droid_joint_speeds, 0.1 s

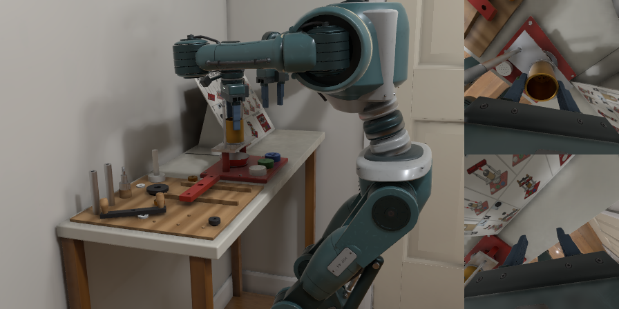R joints 104 85 -107 122 -91 87 -114, 348 -370 152, 0 0 -100, -48 -88 0, 59. L joints 87 4 -92 94 -92 88 -55, 379 -70 139, -1 -1 -100, 57 -82 0, 57. Torso joints 357. Base. Camera -170 1353 455, 35 -90 -26, -93 -36 -3

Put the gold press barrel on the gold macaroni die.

[0.00, 0.01, 0.00, 0.01, 0.00, 0.01, 0.00, 0.46, 0.00, 0.00, 0.00, 0.02, 0.00, 0.00, 0.01, 0.37, 0.000, 0.000, 0.000, 0.00]
